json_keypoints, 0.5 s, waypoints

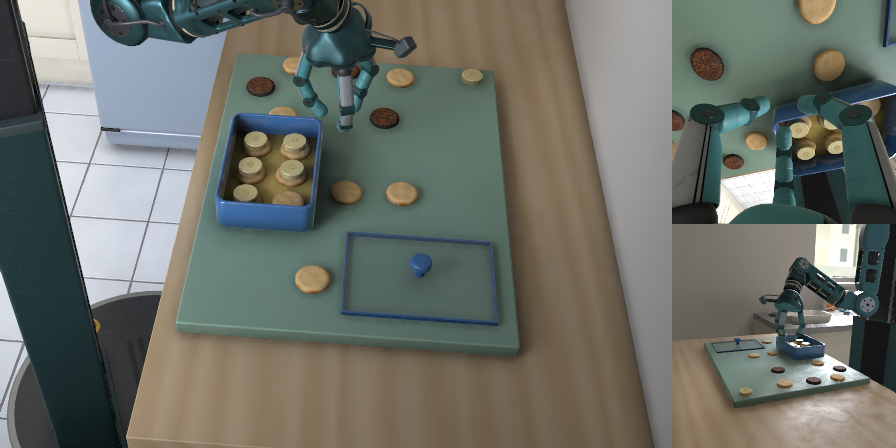R 322 -156 1012, 4 -6 -100, -93 -37 -2, 35, tips 0 -26 152, 22 13 153, -22 13 153. Base. Camera -48 -1098 1829, 26 65 -72, 94 -33 4
{"arm": {"points": [316.3, -149.2, 1132.1, 347.0, -146.4, 1012.9, 296.2, -166.6, 1011.9], "thumb": [0.0, -25.8, 152.2], "index": [21.9, 12.6, 152.8], "middle": [-22.4, 12.9, 152.7]}, "base": [0.0, 0.0, 0.000]}

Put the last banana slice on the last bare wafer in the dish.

{"arm": {"points": [509.0, -73.1, 1103.5, 540.5, -69.0, 983.9, 482.3, -82.8, 983.1], "thumb": [0.0, -28.8, 152.2], "index": [24.9, 14.6, 152.8], "middle": [-24.4, 13.9, 152.7]}}
